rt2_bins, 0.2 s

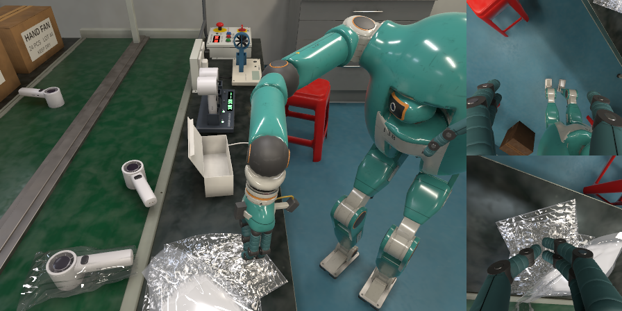R 695 -72 57, 16 1 -99, 42 90 8, 0, tips 0 -12 146, 12 4 146, -12 3 148. L 419 182 275, 0 0 -100, 0 -100 0, 126, tips 0 75 145, 12 -74 147, -12 -74 147. Camera 997 194 637, -54 -56 -63, -72 69 0

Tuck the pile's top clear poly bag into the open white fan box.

0 120 133 144 128 128 128 255 128 128 128 128 128 128 128 128 128 128 128 128 128 128 128 0 128 128 128 128 128 128 128 128 128
